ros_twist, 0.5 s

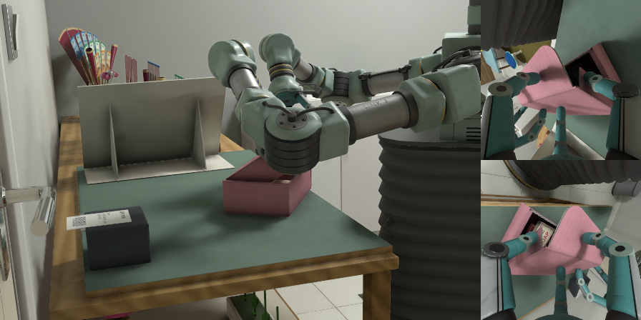R 442 3 160, -27 46 -85, -7 87 49, 77, tips 0 -48 146, 40 23 147, -40 23 146. L 442 133 160, -27 -46 -84, 7 87 -50, 76, tips 0 48 147, 39 -23 146, -39 -23 146. Base. Camera 91 1405 439, 32 -92 -23, -95 -32 -4

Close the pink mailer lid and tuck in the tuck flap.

right_twist: {linear: {x: 0.010, y: 0.008, z: -0.004}, angular: {x: -0.33, y: -0.14, z: -0.21}}
right_gripper: {position: 0.075}
right_thumb: {thumb_x: 0.000, thumb_y: 0.004, thumb_z: 0.001}
right_index: {index_x: 0.000, index_y: 0.000, index_z: 0.000}
right_middle: {middle_x: 0.000, middle_y: 0.000, middle_z: 0.000}
left_twist: {linear: {x: 0.009, y: -0.007, z: -0.002}, angular: {x: 0.33, y: -0.14, z: 0.22}}
left_gripper: {position: 0.074}
left_thumb: {thumb_x: 0.000, thumb_y: -0.004, thumb_z: 0.000}
left_index: {index_x: 0.000, index_y: 0.000, index_z: 0.000}
left_middle: {middle_x: 0.000, middle_y: 0.000, middle_z: 0.000}
cmd_vel: {linear: {x: 0.000, y: 0.000}, angular: {z: 0.000}}
